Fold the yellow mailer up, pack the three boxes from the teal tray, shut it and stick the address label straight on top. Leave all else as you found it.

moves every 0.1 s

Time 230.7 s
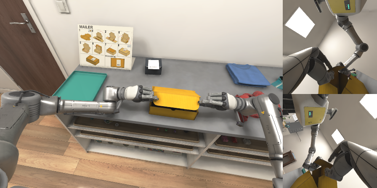C547 R569615342409531528460415465012t515531632i517570633m507547573r489543565e616624256 L517615349595531504470584545000t517459630i518437632m507453575r489456567e394590318 E509546

Rt498489502i499511502m500500503r500500506 Lt494531504i497465503m500499504
Rt498487502i500509501m500500507r500499506 Li499478500m500500503
Rt497482500i500515500m500500507r500500506 Li500495500
Rt497483500i500513500m500500504 Lt500504500i501504500
Rt499493500i500507500 Li501507500
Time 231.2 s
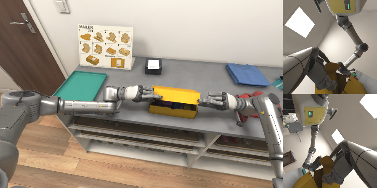C547 R569615342409531528460415465045t512508634i516591635m507547580r489544571e616624256 L517615349595531504470584545043t512489634i516407635m507453580r489456571e394590318 E509546

Rt500500499i500501500
Rt501503500 Lt500502500
R500498500498501501500t500500499i500501500 L499497501498499499500t499504500i500499500
R500493505494505503500t500499500 L500492506493495498500i500498500
R501488510490509506500t500497500i500503500 L501487510488491496500t499506499i500496500
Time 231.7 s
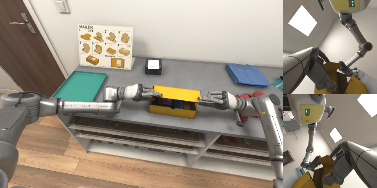C547 R569613344410530531461412471045t512509633i516593635m507547580r489544571e616624255 L517613351595530506470588537047t511493634i516406635m507453580r489456571e393591317 E509546

R501486511489510507500t500497501i500503500 L501484512485488495500i500497500
R502486510489510507500 L499483513485488496500t500502500i500497500
R505485510489510506500t500497500i500504500 L493483513487489497500t500501500i500497500
R511485509490510505500t500497500i500504500e509497490 L486482512489490499500
R518484506491509503500t500496500i500505500 L478482511490491501500t500503500i500496500
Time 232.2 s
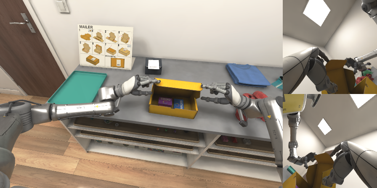C547 R573605350413528540468405496053t511504634i516600635m507547580r489544571e618625250 L514604359594529517469595509053t511497633i516402635m507453580r489456571e388596310 E509546

R523484504492507500500t500496500i500502500 L476483509490492503500
R523486505492506497500 L482487507489493505500
R519491507492506495500t500499500 L490491506487493507500
R513496509491506492500t500505500i500495500m500500499r500500499 L497493505486492508500
R507500510490506489500t500501500i500498500m500500501r500499500 L500494503485492508500
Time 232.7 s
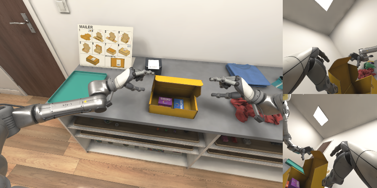C547 R582601354419539543462408512055t511502634i516600635m507547580r489544571e627617247 L507600363588542521460591486057t510499633i516399635m507453580r489456571e380594304 E509546

R504502511489506488500t500505500i500495500m500500499r500499500 L501495502485493508500
R503502511489506487500t500499500i500501500m500500499r499500500 L500495502484493509500
R503503512490506487500t500500499i499500500m500500501r500501500e521470504 L500495503484492509500
R503503512490506487500t500499500i500499500m500500501 L500495504485492509500
R503503512490506487500t500505500i500494500 L500495504485492509500
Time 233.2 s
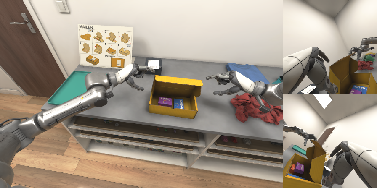C547 R585605361436566540444425536051t511504634i516597635m507547580r489544571e638603248 L507598365577562516450573454057t510499633i516399635m507453580r489456571e385608298 E509546

R503503512489506487500t500502500i500499500 L500495504484492509500
R503503512489506487500t500504500i500497500 L500495504484492509500
R502503512490506487500t500500499i500501500 L501495504485493509500
R502503512490506487500t500501500 L501496504485493509500
R502503512489506487500i501500500 L500496505485493509500
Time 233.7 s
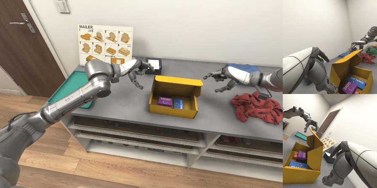C547 R588607367455583531435445553047t512508633i516594636m507547580r489544571e644587255 L507598367565576506448550431057t510499633i516399635m507453580r489456571e392609304 E509546

R502503513489506486500i500499500 L500495505484493509500
R502503513490505486500t500502500i500498500 L500495504484493509500
R503503513490505487500t500503500i500497500 L501496504484493509500
R502504512490506487500t500499500i500500499 L501496504485493510500
R502504513490506487500t500501500i500498500 L501496504485493510500
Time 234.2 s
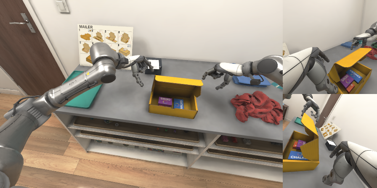C547 R591611374480597515432476569044t512509634i516592635m507547580r489544571e643576266 L507596369551585488453516413057t510499633i516399635m507453580r489456571e397599315 E509546

R501504513490505487500t500507500i500492500m500500499r500500499 L500496505484493509500
R499504513491502489500t500499500i500498500r500499500 L500496505484493509500
R495505513492499491500t500501500m500500501 L500496505485493509500
R491506513493496493500i500503500m500500501r500500501 L501497504485493509500
R487507512494493495500 L501497504484493509500
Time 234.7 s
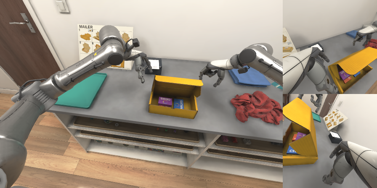C547 R589615381496600499429498570041t512511634i516590635m507547580r489543571e636572280 L507595371540586469465483408057t510499633i516399635m507453580r489456571e404587325 E509546

R483508512495489497500 L500496505484493509500
R480508512496486499500 L500496505484493509500
R477509512496484501500 L500498505485493509500
R476509512497484502500 L501498505485493509500
R476509512497484502500 L503497503486494509500
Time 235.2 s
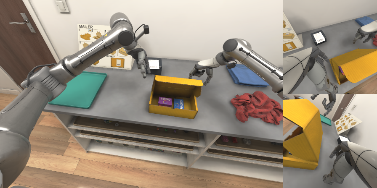C547 R579620387497600491413502549041t512512634i516590635m507547580r489544571e623573295 L508594373532580449482452414057t510499633i516399635m507453580r489456571e414577332 E509546

R476509512497484501500 L508497501487495508500
R475509510497484501500 L515499500490496506500
R473509509497486501500 L522499498492496505500t500499500i500501500
R470508506498490501500e460496526 L530499495495497503500
R467508504499493500500e465497520 L536500493498499502500t500498500i500501500
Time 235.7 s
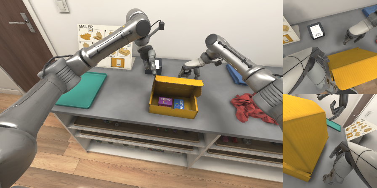C547 R565626392497599485404501526041t512512634i516590635m507547580r489544572e604572309 L519594372529574439492438422056t511499633i516400635m507453580r489456571e428572337 E509546

R464508501500496500500e472501514 L541500491
R462509499500498500500 L544501490i500501500
R461509498 L546501489
R465508498 L540501490
R479504498 L523500494
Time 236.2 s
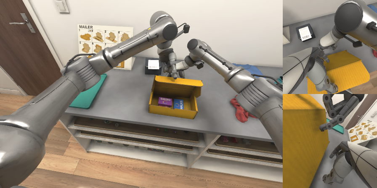C547 R547631393498599484403501523041t512512634i516590635m507547580r489544572e593575313 L540595367527574438492438422054t511498633i516401635m507453580r489456571e447570338 E509546

R492501498
hold
hold
hold
hold
R500498497
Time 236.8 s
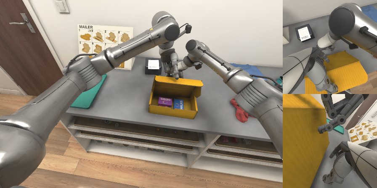C547 R546631393497599485403501524041t512512634i516590635m507547580r489544572e593575313 L541595367528574439492438422054t511498633i516401635m507453580r489456571e448570338 E509546

hold
hold
hold
R498501493 L499500498t501497500i500503500
R497502487 L498502496501500500500t500492501i500507501m500500499
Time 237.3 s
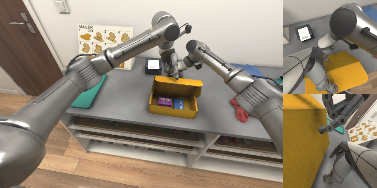C547 R546631392497599485403501524041t512512634i516590635m507547580r489544572e594576312 L541595367528574439492438422053t511497633i516401635m507453580r489456571e448570338 E509546

R497503484500501500500 L498503495503501500500t500498500i500502500m500499500
R497503485 L498503494504501500500t501497500i500503500
R497502490 L498505493507502501500t500493500i500506500m500500499r500500499
R499500496 L498507492511502501500t501483500i501516500m500500496r500500497
L498508490515502501500t500498500i500502500m500501500r500501500
